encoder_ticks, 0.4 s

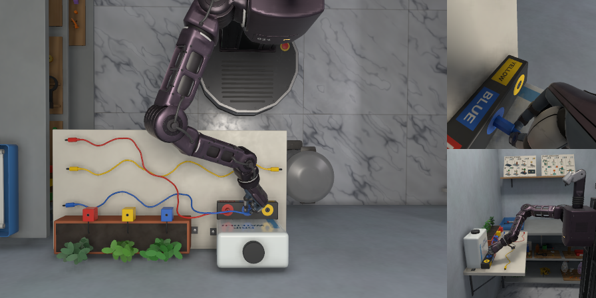R joints 93 27 -124 99 7 -46 32, 616 -53 73, 79 -35 -49, 34 93 -12, 0, tips 11 31 104, 13 46 105, 6 37 53, -9 35 48, -18 34 44. Torso joints 663. Base. Camera 399 -160 1207, 2 2 -100, 0 100 2
3109,2357,638,3173,2125,1529,2416,0,11,31,104,13,46,105,6,37,53,-9,35,48,-18,34,44,663,0,0,2048

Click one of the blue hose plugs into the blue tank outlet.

3116,2356,632,3176,2147,1530,2408,0,14,46,98,17,28,98,6,38,53,-9,36,46,-18,35,43,662,0,0,2047
